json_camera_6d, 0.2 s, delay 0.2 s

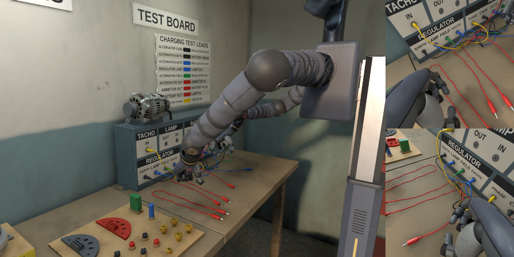R 145 132 1184, 12 98 -19, -98 15 16, 8, tips 17 30 106, 18 64 107, 7 43 74, -10 40 66, -21 39 59. L 8 198 918, 32 88 36, 63 9 -77, 13, tips 17 -27 106, 17 -67 108, 7 -43 74, -10 -40 66, -22 -39 60. Base. Camera 496, 0 -98 -21
{"right": {"position": [0.145, 0.132, 1.184], "rotation": [-0.185, -0.164, -0.969, -0.976, 0.148, 0.161], "gripper": 0.008, "thumb": [0.017, 0.030, 0.106], "index": [0.018, 0.064, 0.107], "middle": [0.007, 0.043, 0.074], "ring": [-0.010, 0.040, 0.066], "little": [-0.021, 0.039, 0.059]}, "left": {"position": [0.008, 0.198, 0.918], "rotation": [0.709, -0.472, 0.524, 0.630, 0.091, -0.771], "gripper": 0.013, "thumb": [0.017, -0.027, 0.106], "index": [0.017, -0.067, 0.108], "middle": [0.007, -0.043, 0.074], "ring": [-0.010, -0.040, 0.066], "little": [-0.022, -0.039, 0.060]}, "base": [0.000, 0.000, 0.000]}

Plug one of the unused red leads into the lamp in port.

{"right": {"position": [0.154, 0.182, 1.153], "rotation": [0.310, -0.152, -0.939, -0.932, 0.147, -0.332], "gripper": 0.008, "thumb": [0.017, 0.030, 0.106], "index": [0.018, 0.064, 0.107], "middle": [0.007, 0.043, 0.074], "ring": [-0.010, 0.040, 0.066], "little": [-0.021, 0.039, 0.058]}, "left": {"position": [0.044, 0.240, 0.896], "rotation": [0.921, -0.352, 0.164, 0.238, 0.178, -0.955], "gripper": 0.013, "thumb": [0.017, -0.027, 0.106], "index": [0.017, -0.067, 0.108], "middle": [0.007, -0.043, 0.074], "ring": [-0.010, -0.040, 0.066], "little": [-0.021, -0.039, 0.060]}, "base": [0.000, 0.000, 0.000]}
